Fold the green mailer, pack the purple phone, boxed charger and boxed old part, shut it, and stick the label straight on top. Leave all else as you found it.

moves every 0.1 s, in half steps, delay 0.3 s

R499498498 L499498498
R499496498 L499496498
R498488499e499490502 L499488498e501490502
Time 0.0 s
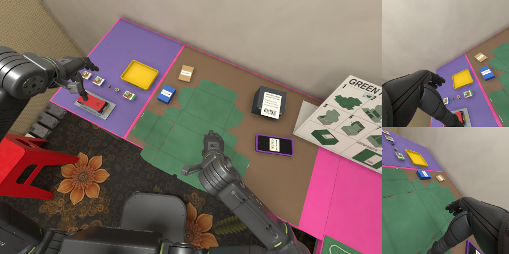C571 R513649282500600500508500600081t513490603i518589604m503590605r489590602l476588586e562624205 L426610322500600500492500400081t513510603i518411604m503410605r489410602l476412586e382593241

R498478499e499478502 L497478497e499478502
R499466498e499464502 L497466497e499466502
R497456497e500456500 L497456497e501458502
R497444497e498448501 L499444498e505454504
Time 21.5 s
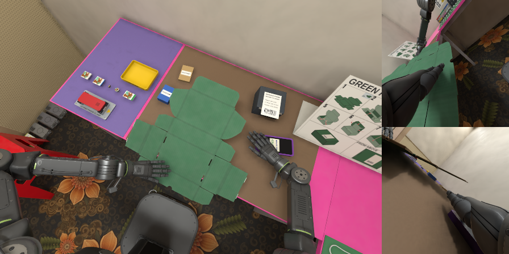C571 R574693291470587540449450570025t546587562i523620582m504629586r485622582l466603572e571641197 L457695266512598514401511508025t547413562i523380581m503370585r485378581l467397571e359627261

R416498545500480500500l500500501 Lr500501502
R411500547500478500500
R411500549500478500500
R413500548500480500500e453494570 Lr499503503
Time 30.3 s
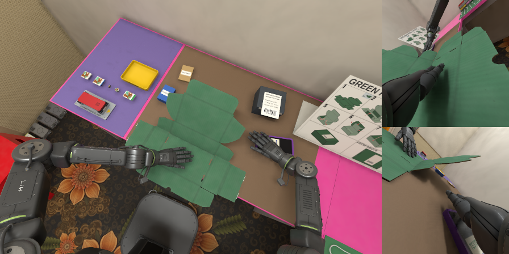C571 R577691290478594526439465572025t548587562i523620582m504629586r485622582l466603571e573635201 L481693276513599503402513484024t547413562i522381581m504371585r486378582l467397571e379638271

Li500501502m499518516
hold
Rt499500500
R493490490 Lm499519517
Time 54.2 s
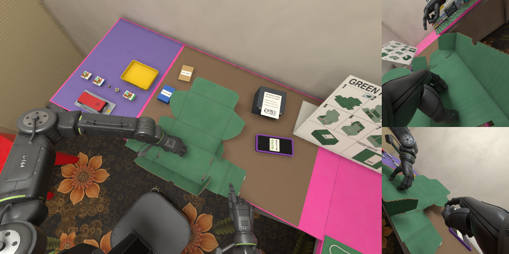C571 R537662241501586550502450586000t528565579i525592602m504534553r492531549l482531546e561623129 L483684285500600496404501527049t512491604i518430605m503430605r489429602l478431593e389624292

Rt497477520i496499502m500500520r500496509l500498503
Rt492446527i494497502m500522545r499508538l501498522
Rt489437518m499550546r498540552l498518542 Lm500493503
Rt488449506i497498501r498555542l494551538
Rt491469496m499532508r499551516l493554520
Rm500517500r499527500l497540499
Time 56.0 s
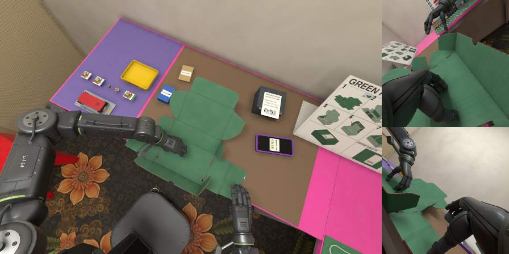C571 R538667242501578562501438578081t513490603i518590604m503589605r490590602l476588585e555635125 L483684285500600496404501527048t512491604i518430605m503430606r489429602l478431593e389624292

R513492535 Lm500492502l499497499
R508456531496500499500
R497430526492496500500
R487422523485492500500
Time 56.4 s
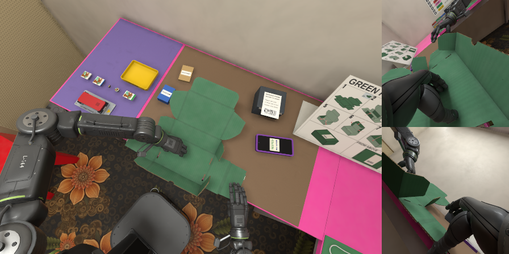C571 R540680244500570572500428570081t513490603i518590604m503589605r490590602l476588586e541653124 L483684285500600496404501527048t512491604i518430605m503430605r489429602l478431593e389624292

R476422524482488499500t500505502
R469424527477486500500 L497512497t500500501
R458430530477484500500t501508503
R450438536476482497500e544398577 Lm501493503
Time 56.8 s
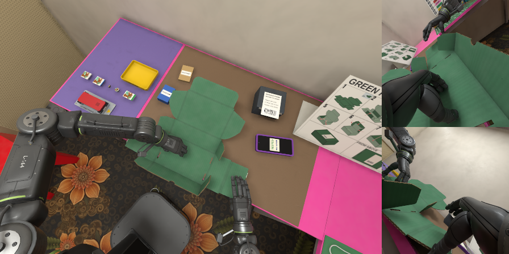C571 R540672249500572570499430572081t512485602i518590604m503589605r490590602l476588586e554641131 L483684285500600496404501527048t513491604i518430605m503430605r489429602l477431593e389624292

R441448537478480498500t500509503e532408584 Lm502493502
R438454540478480496500t499509503 Lt500502500m502494502
R432464541482482497500t498510503 Lm503494502
R428474542485484496500 L495514494499502504500m503495502
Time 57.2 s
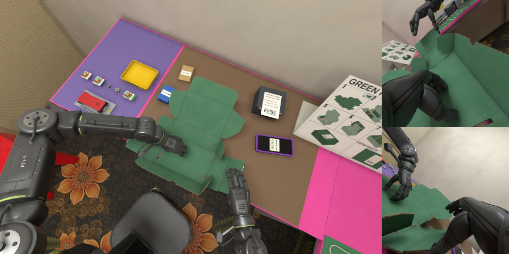C571 R534659254494580560492440580081t513486602i518590604m503589605r490590602l476588586e565622143 L483684285499600496404501527048t513490605i518430605m502429605r489429602l477431593e389624292

R424482540488486497500 Lt499503500m503496502l500497499
R424488540490488497500 Lt499503499
R426502539490488497500 Lt499504499m502497502
R429518538492490498500t501502501e480500584
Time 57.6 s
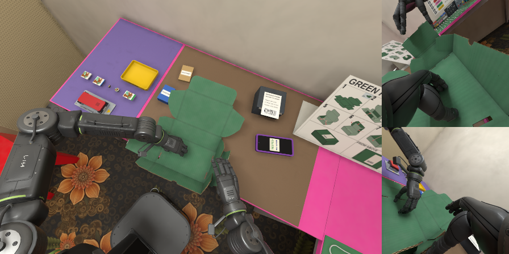C571 R520652262490587548481451585081t513491604i518590604m503589605r490590602l476588586e567609159 L483684285500600496404501527048t513490605i518430605m503428605r489429602l477431593e389624292

R441528533494492498500t501501500e479508571 Lt499500500m502498502
R453526524496494499500t502500500 Lt500498500m502499502
R483512510498498501500t502500500 Ll499497499
R514494494499502502500t502500500 Lm502500502
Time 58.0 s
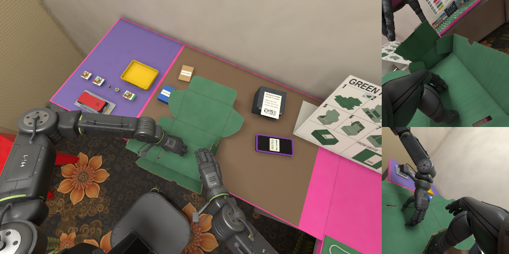C571 R507652269488590541473457586081t511493604i518590604m503589605r490590602l476588586e565607174 L483684285500600496404501527051t512493604i518430605m503427605r489429602l478431593e389624292

R546478478500506500500t502500500 L495512494l499497499
R568472466502508501500t502499500 Lm502501502
R581482459502510501500
R588496457504512501500t502499500 Lm502502502
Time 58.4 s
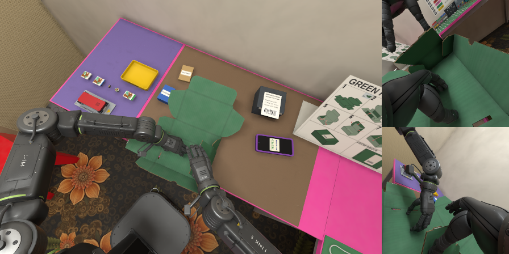C571 R503654272487591538472460587081t512492604i518590604m503589605r490590602l476588586e563607180 L483684285500600496404501527050t512491604i518430605m503427605r489429602l478431593e389624292

R589502451504514501500t501498499 Lm502502501
R589500445504514501500 Lm502503501
R583498437506512502500t499499500e503492405
R578500433506512500500t501499500 Lm502504501
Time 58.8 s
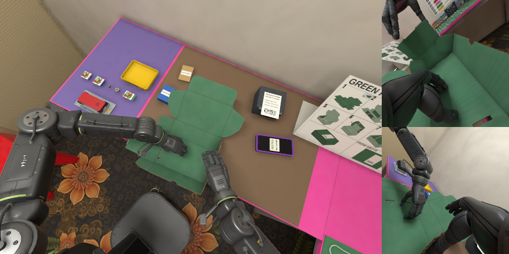C571 R517651265490591540477458588081t513491604i518590604m503589605r490590602l476588586e567604166 L483684285500600496404501527050t512491604i518430605m503428606r489429602l478431593e389624292

R569512426504514499500 Ll499497499
R562526424502514501500t499500500
R547532430502512501500 Lm502504501
R535528444502510501500 Lm502505501
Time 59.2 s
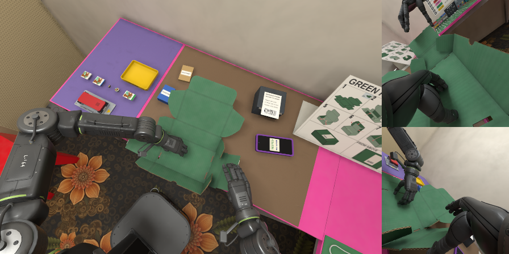C571 R531651256492589544484455588081t513490603i518590604m503589605r490590602l476588586e568603148 L483684285500600496404501527049t512491604i518430605m503428605r489429602l478431593e389624292

R520516466
R506508485500504500500 Lm502505501
hold
R498500501
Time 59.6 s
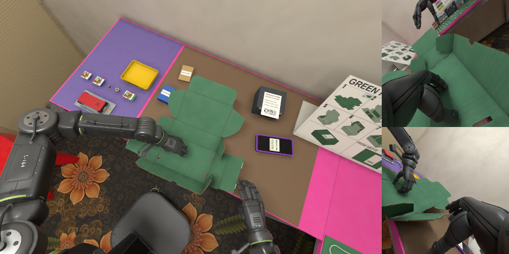C571 R542655243495588547491453588081t513490603i518590604m503589605r490590602l476588586e565607132 L483684285500600496404501527049t512491604i518430605m503429605r489429602l477431593e389624292

Lm501505501
hold
hold
hold
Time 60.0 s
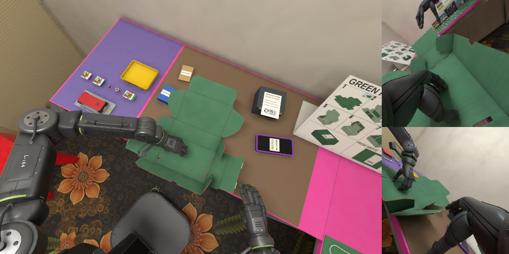C571 R544657240496588547493453588081t513490603i518590604m503589605r490590602l476588586e564607130 L483684285500600496404501527049t512491604i518430605m504429605r489429602l477431593e389624292

R496498501
Lm500505501
hold
R498498499
hold
Lm501506501
R498500499 L494500498t500504501i500495500m501501502r500496500l500494499
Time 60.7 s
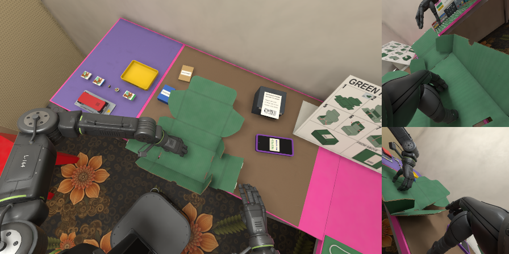C571 R544657240496588547493453588081t513490603i518590604m503589605r490590602l476588586e564607130 L483684285500600496404501527049t512491604i518430605m503430605r489429602l477431593e389624292

R498502499501504504500 L496474501499496504500m501500502
R496504499502506509500 L499440502499492504500t500504500m501499501l500494498
R497504497502508513500 L506404508499486502500i500499500m500497500e497458510
R497504495504510514500 L509392511499478502500m499497499
R498506493506512516500 L511402520502468501500m499497499
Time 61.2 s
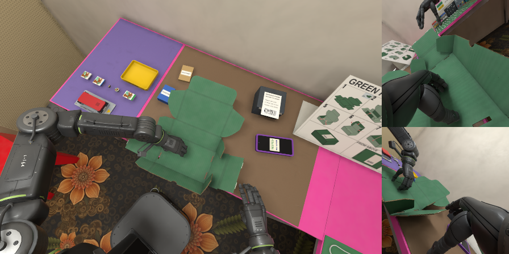C571 R544657240496588547494453588081t513490603i518590604m503589605r490590602l476588586e564608130 L483683285499600496404500527053t512494605i518427606m504430607r489427602l477427592e389624292

R497510495505512518500 L513420527502462501500
R497510495507512519500 L513434533502458499500m500499499
R497508497507512519500 L513442533502456499500
R495508494507512521500 L513444533504456499500l500501500
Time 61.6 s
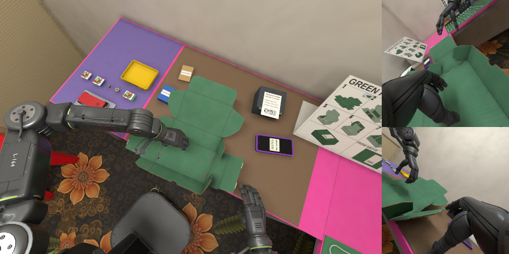C571 R543658240490586550505450587081t513490603i518590604m503589605r490590602l476588586e563611128 L485664288499600496401499511057t512496604i518426606m503426606r489426602l477424591e388617293

R495508494505512520500 L514446531504456501500
R495510494505514520500 L514446531504456501500l500501501
R497510495505514518500 L515446534504456499500l500501501
R495510496507514519500 L517448536504456499500
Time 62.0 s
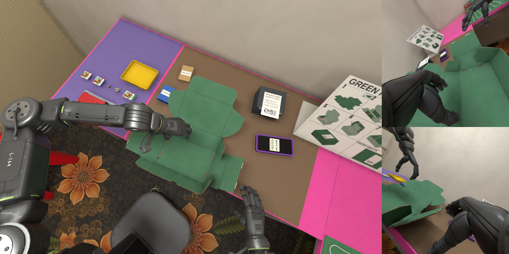C571 R542660239483583554518449584081t513490603i518590604m503589605r490590602l476588586e562615126 L488653294500600497401499483057t512496604i518426606m503426605r489426602l477424591e389613294

R495508496507512519500 L518454545502456501500l500499500e537480509
R495508494505512520500 L523464557502456501500e545474509
R495508494505512520500 L529476571499458502500e550466508
R495510494505514518500e495514496 L536488585499458502500e558470507
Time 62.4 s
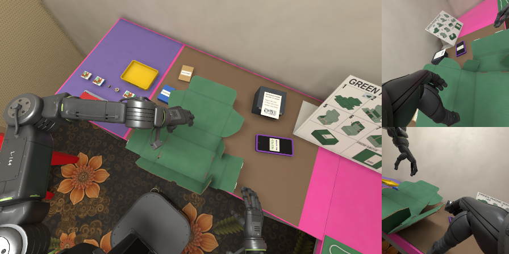C571 R542662239478578558532449580081t513490603i518590604m503589605r490590602l476588586e560619125 L491643301500600499410499456057t512496604i518426606m503426605r489425602l477425592e394610296

R495510494507514519500e493518496 L537496594499456502500e565468504
R495510496507512519500 L540498599499456502500e572474502
R495508496505512520500 L540498601499458502500e582480499
R495508494505512518500 L542500600499464502500
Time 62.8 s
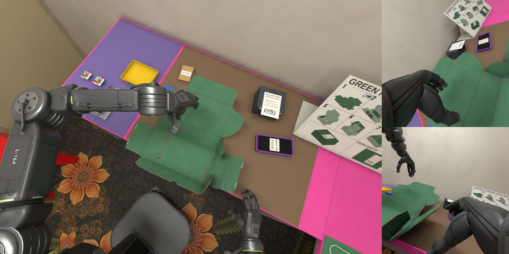C571 R541663238474574562543451576081t513490603i518590604m503589605r490590602l476588586e559622123 L496639313499600498423498436057t512496604i518426606m503426605r489425602l477424591e402604297

R495510496505512518500 L542504593499472502500
R490514499504510516500 L541506587499482502500
R484520504503508511500 L540512576
R479524508 L537518567
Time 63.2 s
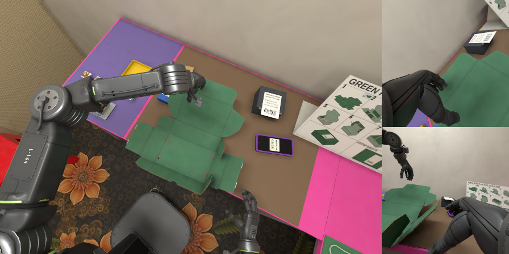C571 R540665238470568567556455570081t513490603i518590604m503589605r490590602l476588586e558625122 L505639333498600495444495417057t512496604i518426606m503426605r489425602l477424591e417600297

R473526513501502502500 L527528550
R473526513 L513542527504500499500
R473524513 L501550504
R476520510 L494550492
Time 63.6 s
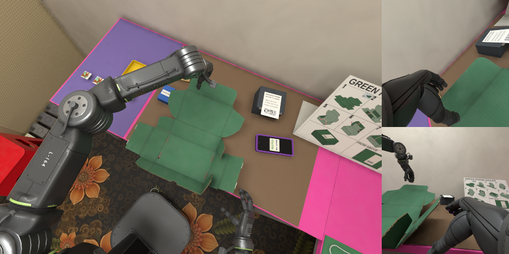C571 R538668239469565570562458566081t513490603i518590604m503589605r490590602l476588586e556630123 L511641346497600494449493414057t512496604i518426606m503426605r489425602l477424591e433601294

R481516509 L491544489
R488512505 L489534487
R493508504 L491524489
R496504501 L494512492
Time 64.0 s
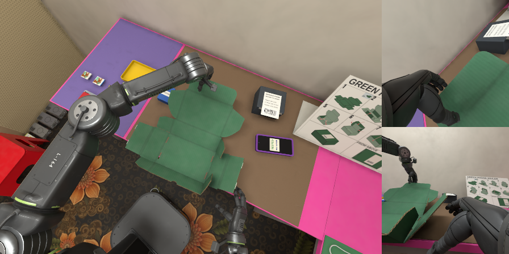C571 R534672241469564570562458566081t513490603i518590604m503589605r490590602l476588586e555636126 L513649349497600495450495414057t512496604i518426606m503426605r489425602l477424591e436605293

hold
hold
L497498497
hold
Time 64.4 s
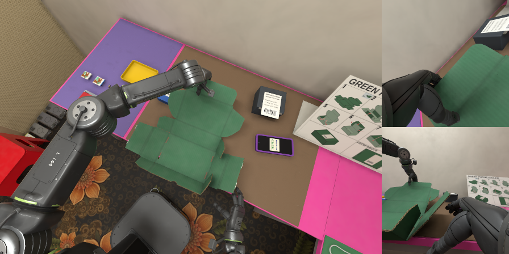C571 R532674242469564570562458566081t513490603i518590604m503589605r490590602l476588586e554638127 L512654347497600496449495414057t512496604i518426606m503426605r489425602l477424591e434608293

hold
hold
hold
R499498498
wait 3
L496492493t500494500i500504500m500505500r500505500l500505500
L493486488
L492478485i500504500m500505500r500505500l500505500
